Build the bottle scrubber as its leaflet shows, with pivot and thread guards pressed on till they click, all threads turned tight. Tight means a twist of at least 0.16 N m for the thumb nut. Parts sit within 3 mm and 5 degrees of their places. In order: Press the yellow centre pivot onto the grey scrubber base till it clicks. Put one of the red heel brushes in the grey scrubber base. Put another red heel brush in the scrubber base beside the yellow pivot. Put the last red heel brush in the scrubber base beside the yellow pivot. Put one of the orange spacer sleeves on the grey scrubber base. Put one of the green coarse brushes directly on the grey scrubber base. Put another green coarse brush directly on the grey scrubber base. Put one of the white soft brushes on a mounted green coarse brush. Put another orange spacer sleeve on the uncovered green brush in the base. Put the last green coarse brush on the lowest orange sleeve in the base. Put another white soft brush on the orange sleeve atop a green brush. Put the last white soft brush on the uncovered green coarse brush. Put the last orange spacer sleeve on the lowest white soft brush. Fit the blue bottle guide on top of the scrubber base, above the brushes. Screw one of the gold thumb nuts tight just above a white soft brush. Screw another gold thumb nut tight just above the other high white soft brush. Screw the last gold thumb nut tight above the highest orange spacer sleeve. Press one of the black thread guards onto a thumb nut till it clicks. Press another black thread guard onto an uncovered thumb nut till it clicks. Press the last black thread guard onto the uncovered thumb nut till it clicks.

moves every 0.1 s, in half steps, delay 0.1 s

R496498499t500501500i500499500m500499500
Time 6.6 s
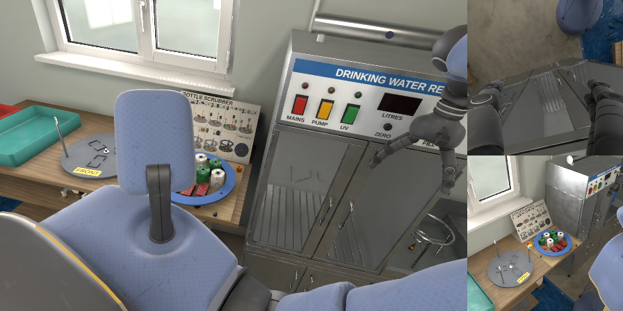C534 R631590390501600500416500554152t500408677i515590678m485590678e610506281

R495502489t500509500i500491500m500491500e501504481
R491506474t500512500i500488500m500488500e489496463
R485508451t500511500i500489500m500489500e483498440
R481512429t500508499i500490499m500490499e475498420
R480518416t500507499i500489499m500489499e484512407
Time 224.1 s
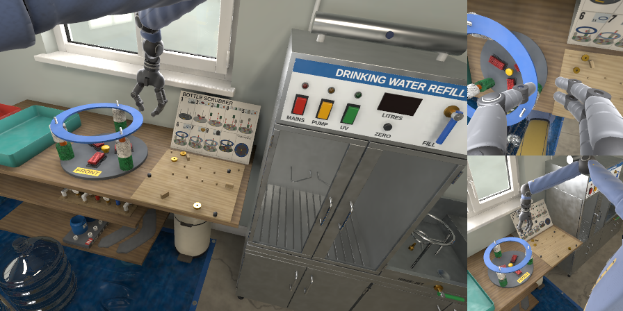C534 R427618506488599502599512489035t500471677i515528678m485528678e489488420

R592528485498484484500e523526487
R581552485498486484500
R564572488499490487500
R540590491501494491500
R522596493501496496500
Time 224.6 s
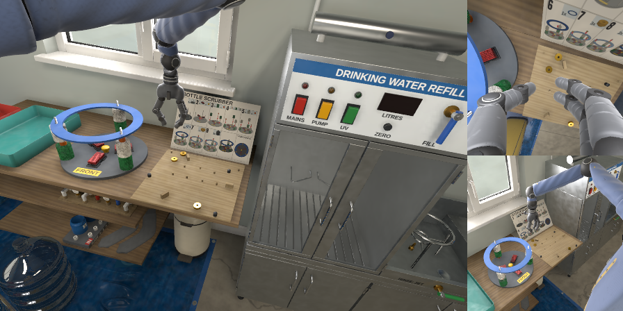C534 R447634503499600500600501500035t500471677i515528678m485528678e493497419

R508602496
R499602497
R498600496
R497596498
R497578498
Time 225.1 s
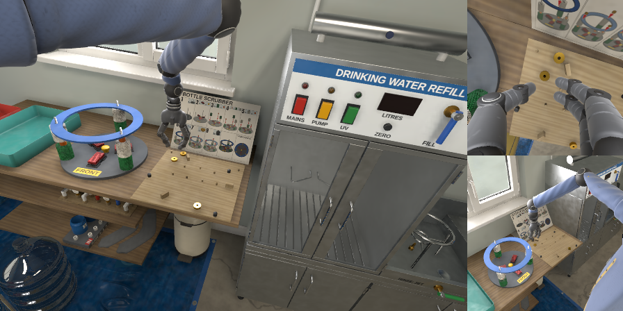C534 R449662503500600499600500501035t500471677i515528678m485528678e487514424

R497550498
R497526498503500499500e493514503
Re494502506
hold
hold
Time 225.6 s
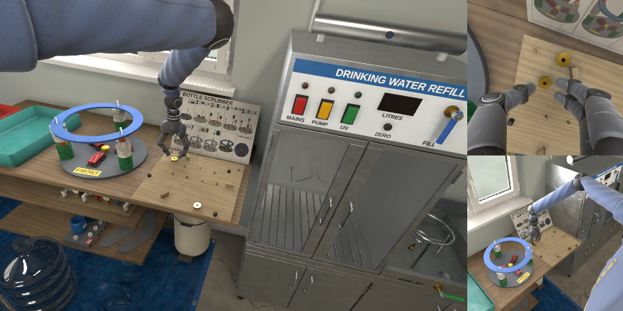C534 R449670503500600500600500501035t500471677i515528678m485528678e485518425

hold
R497502498
R497508498
R497510498
R497510498
R496510499
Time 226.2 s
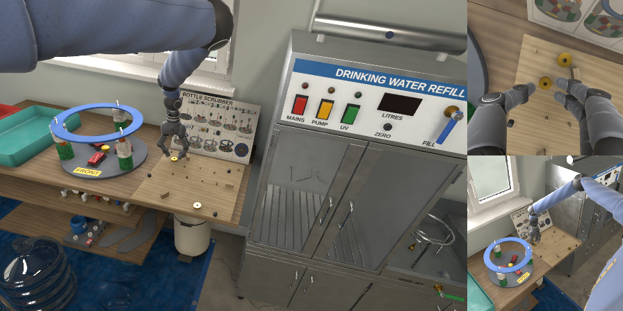C534 R448671503500600500600500501035t500471677i515528678m485528678e485519425

R497512501
R498512499
R498510496
R498510496
R498510499
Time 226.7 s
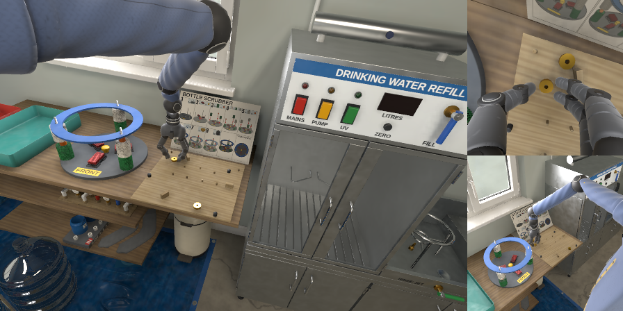C534 R448675503500600500600500501035t500471677i515528678m485528678e484521426

R498510499
R498510499
R498510499
R498508499
R499500497
